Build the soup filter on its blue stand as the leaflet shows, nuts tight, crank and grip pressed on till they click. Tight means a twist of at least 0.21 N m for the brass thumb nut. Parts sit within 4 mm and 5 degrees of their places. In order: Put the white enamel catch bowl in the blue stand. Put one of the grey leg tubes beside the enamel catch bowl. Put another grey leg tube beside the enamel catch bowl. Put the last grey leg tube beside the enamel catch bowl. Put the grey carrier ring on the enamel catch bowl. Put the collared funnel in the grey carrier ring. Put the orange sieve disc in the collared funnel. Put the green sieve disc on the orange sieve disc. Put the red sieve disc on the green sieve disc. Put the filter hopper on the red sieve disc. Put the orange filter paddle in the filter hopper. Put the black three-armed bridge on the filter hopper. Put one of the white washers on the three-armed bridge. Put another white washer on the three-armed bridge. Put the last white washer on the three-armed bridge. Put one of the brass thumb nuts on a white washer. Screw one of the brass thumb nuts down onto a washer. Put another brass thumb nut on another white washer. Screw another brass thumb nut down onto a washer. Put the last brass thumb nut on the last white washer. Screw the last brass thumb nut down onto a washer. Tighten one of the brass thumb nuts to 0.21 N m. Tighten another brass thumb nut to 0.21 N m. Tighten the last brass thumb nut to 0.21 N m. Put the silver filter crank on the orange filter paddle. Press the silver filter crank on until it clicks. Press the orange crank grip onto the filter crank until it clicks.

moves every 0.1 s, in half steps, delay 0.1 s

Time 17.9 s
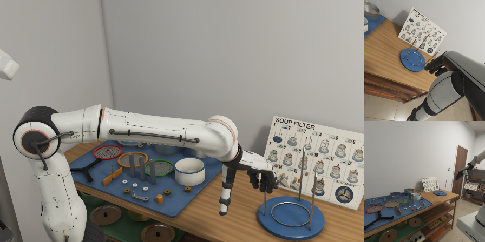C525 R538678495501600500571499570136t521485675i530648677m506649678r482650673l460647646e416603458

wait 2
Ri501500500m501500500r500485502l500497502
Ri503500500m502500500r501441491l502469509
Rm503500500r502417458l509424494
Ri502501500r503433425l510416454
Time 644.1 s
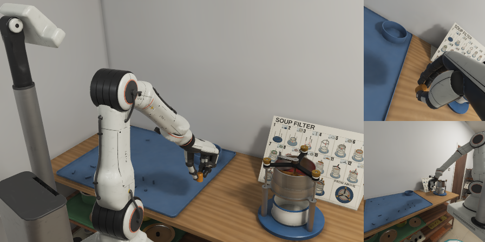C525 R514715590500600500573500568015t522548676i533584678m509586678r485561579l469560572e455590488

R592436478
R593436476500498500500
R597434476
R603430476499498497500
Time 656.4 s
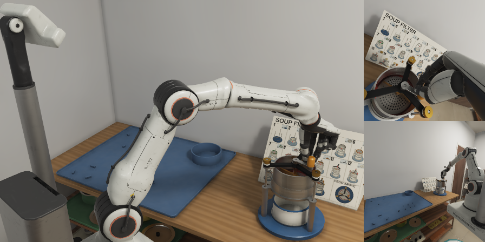C525 R607687560500600502570499571000t533558676i533574678m509575678r486557587l470557578e493603495

Rr500501496l500501497
R506498492r499501496l500501497
R505500493
R504502495r499502498l500501498
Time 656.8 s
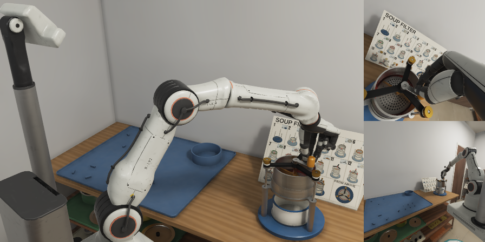C525 R607687560500600502571499571000t533558676i533574678m509574678r486558582l469559574e493603495

R502504496499500502500r500502498
R502504496
R502506496r500502499
R501504498m499494497
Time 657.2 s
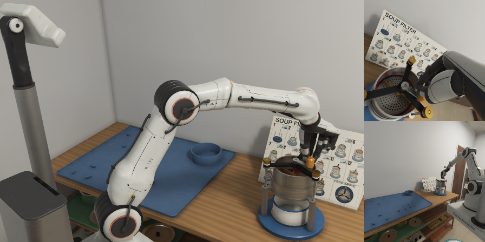C525 R607687561499600502571499571000t532559675i534575678m509568675r486560580l469559572e493603496

R501506498
hold
hold
hold
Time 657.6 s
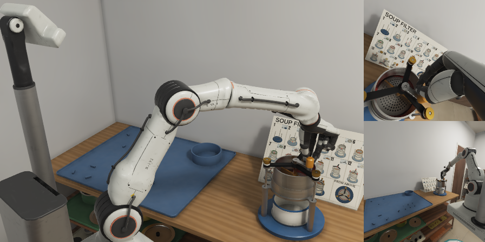C525 R607688561499600502571500571000t531560675i534575678m508565673r486561579l469559572e494603496

R500504496m500498499
R499504497499500502500
R501506498
R500506500
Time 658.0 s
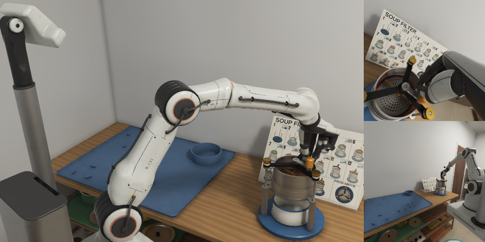C525 R607688561499600501571500570000t531560675i534575678m508565673r486561579l469559572e494603496

R500506500
hold
R499506497
hold
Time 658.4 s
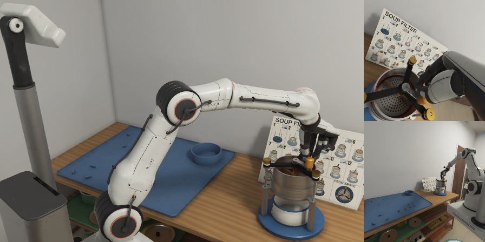C525 R608688562498600501571500570000t530560675i534575678m508563672r486561579l469559572e494604496

hold
R499506497
R500508500499500502500
hold
R500510500
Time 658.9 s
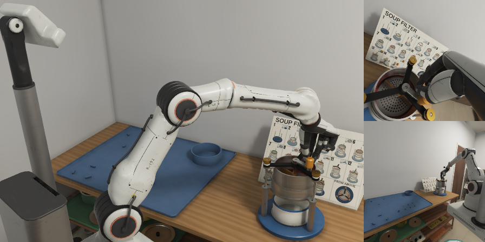C525 R608689562497600500571502570000t530561675i534575678m508563672r486561579l469559572e495604497

Ri497487495
hold
hold
hold
R499498497500500500500
